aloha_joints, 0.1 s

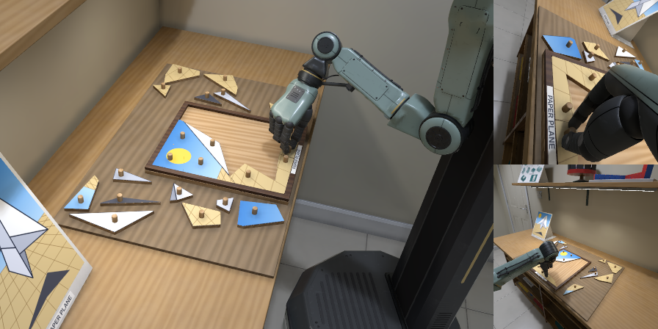R joints 41 -13 122 38 -102 -74, 369 -86 51, 0 0 -100, 73 68 0, 0, tips 20 43 149, 22 70 150, 8 53 80, -14 50 71. Torso joints 694. Base. Camera 624 994 895, -11 -76 -64, -99 7 8
[0.716, -0.224, 2.131, 0.661, -1.777, -1.287, 0.00, 0.020, 0.043, 0.149, 0.022, 0.070, 0.150, 0.008, 0.053, 0.080, -0.014, 0.050, 0.071, 0.694, 0.000, 0.000, 0.000]

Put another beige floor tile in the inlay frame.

[0.715, -0.229, 2.130, 0.659, -1.768, -1.284, 0.00, 0.021, 0.049, 0.148, 0.022, 0.066, 0.149, 0.008, 0.053, 0.080, -0.014, 0.050, 0.071, 0.694, 0.000, 0.000, 0.000]
